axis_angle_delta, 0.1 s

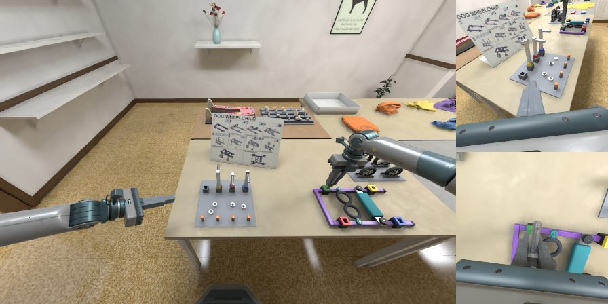R 589 -516 89, -1 1 -100, 0 -100 -1, 15. L 464 233 141, 48 -72 -50, -83 -55 0, 0. Base. Head 0 43. Camera 137 0 710, 73 0 -68, 0 -100 0

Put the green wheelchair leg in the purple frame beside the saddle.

right position: 0.0 0.0 -0.2; rotation: 0.43 -0.84 0.32 0.1; gripper: 0.0
left position: 0.0 0.0 0.0; rotation: -0.99 0.14 -0.03 0.1
base: 0.0 0.0 0.0
